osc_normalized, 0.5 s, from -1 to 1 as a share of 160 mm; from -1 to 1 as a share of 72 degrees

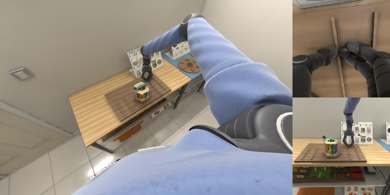R 922 -322 43, 1 0 -100, 10 -100 0, 18, tips 0 -20 176, 15 22 178, -15 20 178. Base. Head -20 55. Camera 127 -31 889, 53 -19 -82, -34 -94 0

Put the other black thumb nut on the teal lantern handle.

[0.000, 0.001, 0.034, 0.000, 0.000, 0.000, 1.00, 0.000, 0.020, -0.009, 0.000, -0.008, -0.005, 0.000, -0.015, -0.004, 0.000, 0.000, 0.000, 0.000, 0.000]
